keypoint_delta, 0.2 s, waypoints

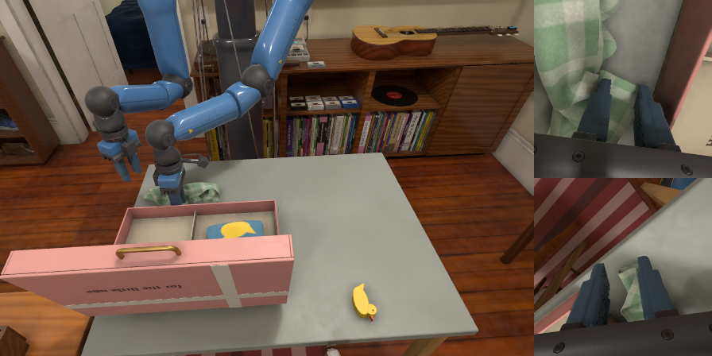R -408 580 663, 1 100 -5, 46 4 89, 32. L -267 644 597, 0 99 -10, 5 -10 -99, 27. Base. Camera 662, -1 68 74, 100 2 0

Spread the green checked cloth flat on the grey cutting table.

R500500500500500499500500499 L498504508505496485504502485 B500500500
